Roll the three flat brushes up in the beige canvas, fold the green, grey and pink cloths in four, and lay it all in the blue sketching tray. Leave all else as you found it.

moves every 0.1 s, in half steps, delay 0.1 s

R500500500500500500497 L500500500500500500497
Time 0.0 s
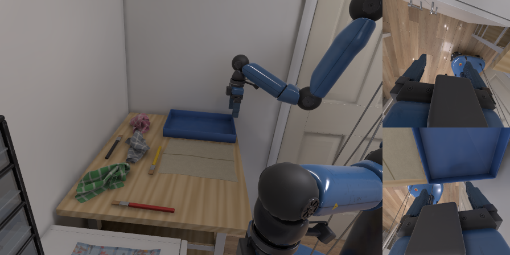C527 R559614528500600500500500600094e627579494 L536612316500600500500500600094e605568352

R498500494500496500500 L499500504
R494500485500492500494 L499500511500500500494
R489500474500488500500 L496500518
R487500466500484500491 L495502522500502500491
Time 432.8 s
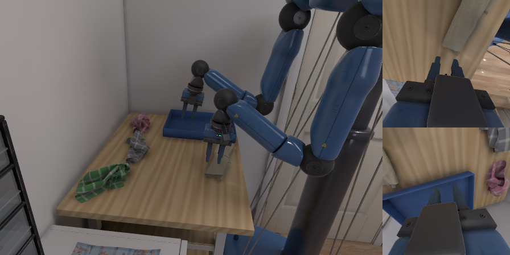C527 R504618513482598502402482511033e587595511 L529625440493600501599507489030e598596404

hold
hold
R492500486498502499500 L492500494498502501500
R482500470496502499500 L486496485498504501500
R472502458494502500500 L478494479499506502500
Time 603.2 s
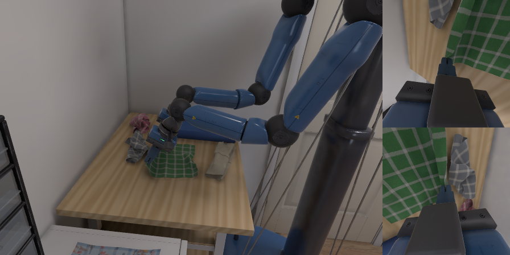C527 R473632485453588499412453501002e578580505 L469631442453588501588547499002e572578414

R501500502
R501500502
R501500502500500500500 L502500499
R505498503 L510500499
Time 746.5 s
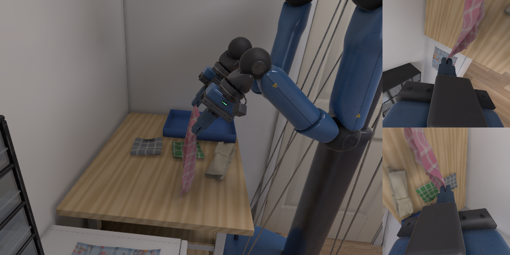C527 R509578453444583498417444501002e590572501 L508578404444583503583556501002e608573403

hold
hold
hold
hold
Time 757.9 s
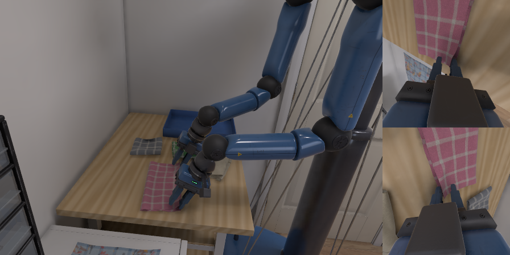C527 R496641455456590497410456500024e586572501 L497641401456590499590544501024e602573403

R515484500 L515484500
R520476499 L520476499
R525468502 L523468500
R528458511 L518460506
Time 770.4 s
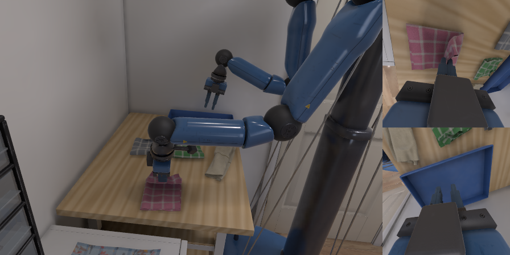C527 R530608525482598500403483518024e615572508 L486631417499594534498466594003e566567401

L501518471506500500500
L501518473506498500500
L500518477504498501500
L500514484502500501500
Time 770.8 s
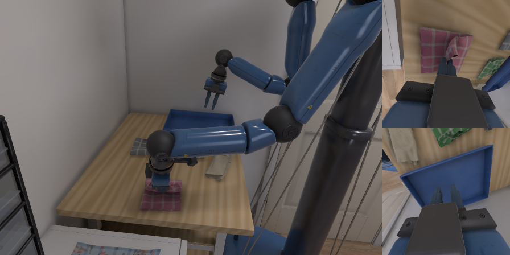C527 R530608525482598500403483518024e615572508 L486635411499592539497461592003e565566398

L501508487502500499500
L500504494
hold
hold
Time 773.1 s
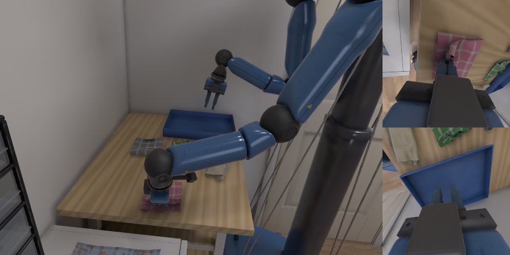C527 R530608525482598500403483518024e615572508 L486642404499591542498458591009e561564395

L500498500500500500505
hold
L500498500500500500505
L499496498
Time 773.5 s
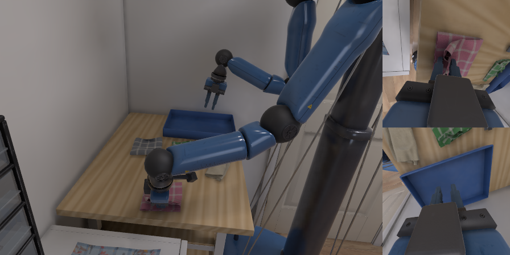C527 R530608525482598500403483518024e615572508 L486642404499591542498458591024e562564395

hold
L499498498
L501498498
L500498494
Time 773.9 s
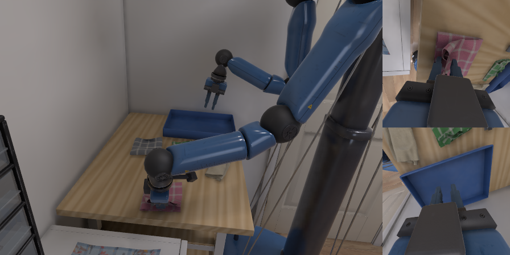C527 R530608525482598500403483518024e615572508 L486641403499591542497458591025e562564395

L499498490498500501500
L500498484494500500500
L501496479492500500500
L501494479490500501500
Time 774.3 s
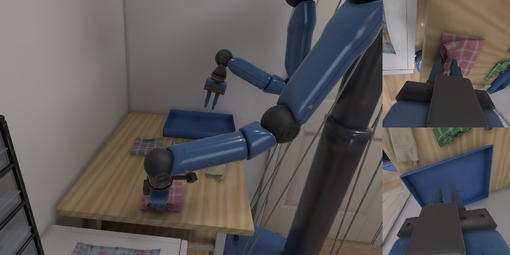C527 R530608525482598500403483518024e615572508 L486641400499592539497461592025e562564394

L500492477489500499500
L502484475487500499500
L503476472484500500500
L506468476481500499500
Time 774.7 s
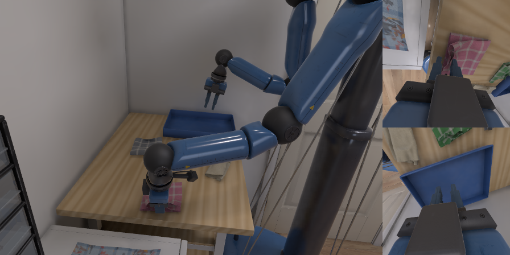C527 R530608525482598500403483518024e615572508 L487638395499595531497469595025e563565394

L509462479481502499500
L517458487484506500500
L523456492486510502500
L530456494486512502500
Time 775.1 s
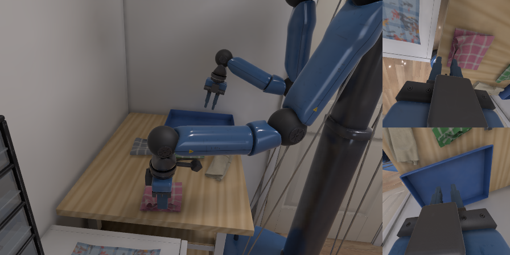C527 R530608525482598500403483518024e615572508 L489630391499598518500482598025e567567396

L532456496488512501500
L528466497492510500500
L522476498494508500500
L510488499
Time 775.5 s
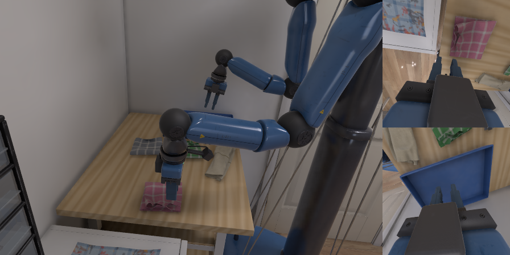C527 R530608525482598500403483518024e615572508 L496621390499600510508490599025e574569398

L502496499
hold
L500500500
hold
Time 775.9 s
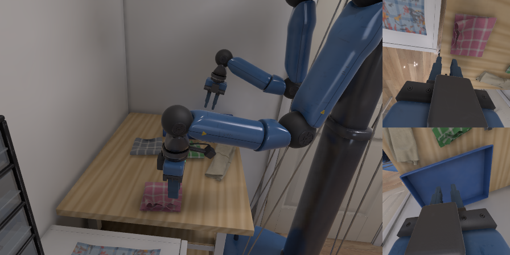C527 R529608525482598500403483518024e615572508 L496620390500600509510491599025e575570399

hold
R504502482499502498513
R509506463499504496526
R513508447501504496500
R515512438501504496530
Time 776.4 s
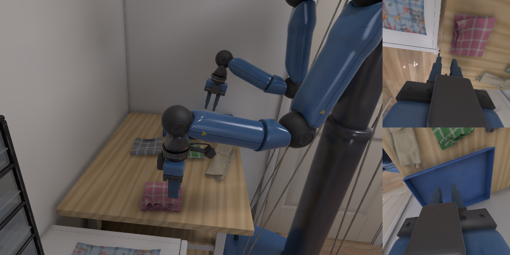C527 R530608521484599500403484519034e616572508 L496620390500600509510491599025e575570399

R517516429498504494500
R519516423496504493514
R519518423498506492500
R518520427498506494514
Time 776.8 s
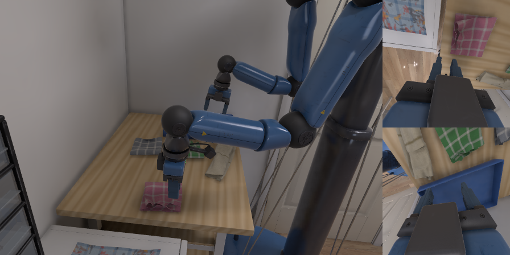C527 R534611506488599500403488522076e619572512 L496620390500600509510491599025e575570399

R516520434498504494500
R513520441498504494500
R513524447498504494500
R513528453497504495500
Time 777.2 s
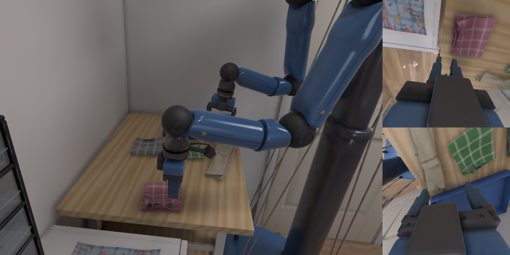C527 R538616491492600501404492526090e617572517 L496620390500600509510491599025e575570399

R513532455497504495500
R514534457498504494500
R512536460499504496500
R509536463499504496500
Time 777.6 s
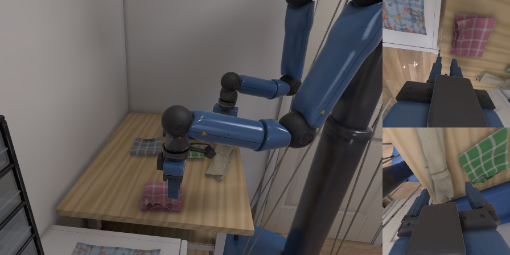C527 R541623481497600500404497529090e613572518 L496620390500600509510491599025e575570399

R508534467499504496500
R507530473499502496500
R508522481
R505512488
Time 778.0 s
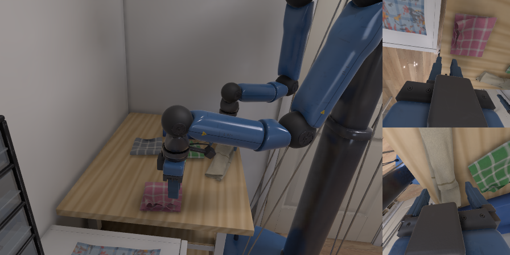C527 R543631474499600500405499532090e610573517 L496620390500600509510491599025e575570399

R502506493500502500500
hold
hold
hold
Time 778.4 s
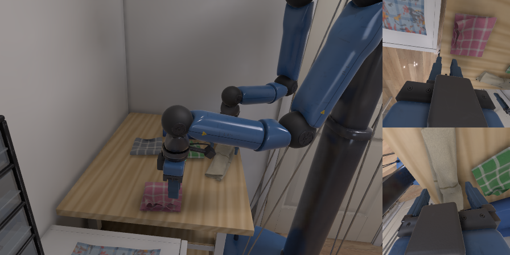C527 R543633472500600500405500533090e609573517 L496620390500600509510491599025e575570399

R501514502
R501530502
R500538500
R500538500
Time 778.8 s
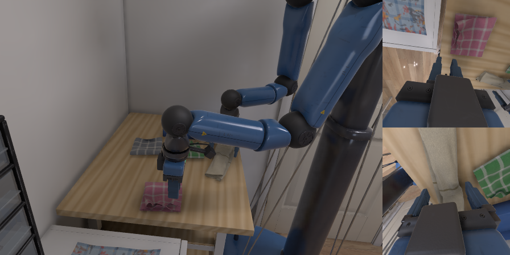C527 R543637472500600500405500533090e610573517 L496620390500600509510491599025e575570399

R500530500
R500522500
R500516500
R500510500
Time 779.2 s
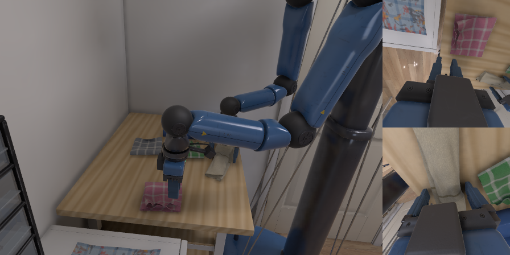C527 R543644472500600500405500533090e609573517 L496620390500600509510491599025e575570399

R500506500
hold
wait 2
R502498499500500500495
hold
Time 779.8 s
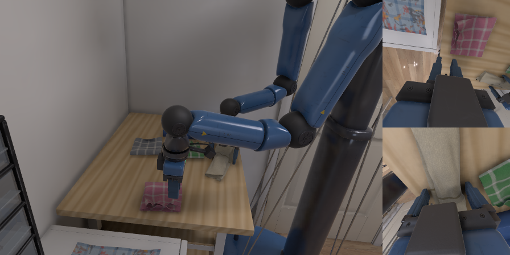C527 R543645472500600500405500533090e609573516 L496620390500600509510491599025e575570399

hold
R500500500500500500497
R500500500500500500495
R500500500500500500495
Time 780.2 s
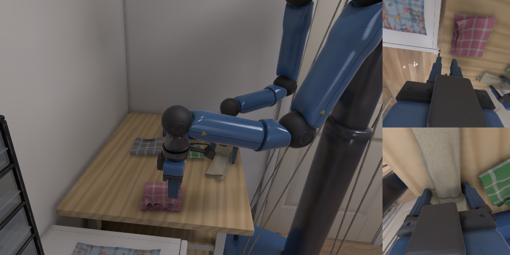C527 R543645472500600500405500533082e609573517 L496620390500600509510491599025e575570399

R500500500500500500495
hold
R500498500500500500495
hold
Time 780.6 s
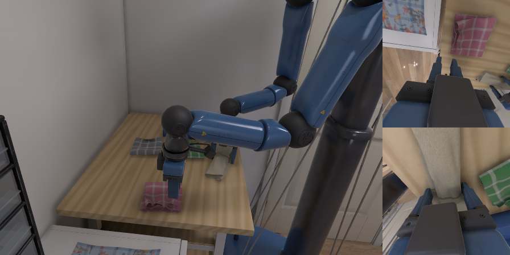C527 R543645472500600500405500533075e609573517 L496620390500600509510491599025e575570399

R500500500500500500496
hold
hold
hold
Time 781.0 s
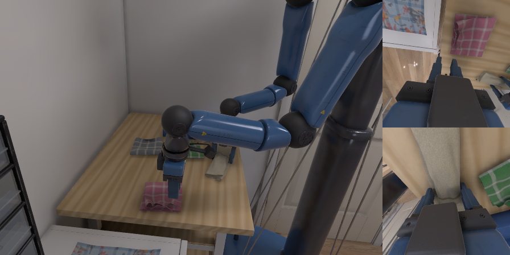C527 R543645472500600500405500533066e609573517 L496620390500600509510491599025e575570399

R500500500500500500495
hold
R500498500500500500497
hold
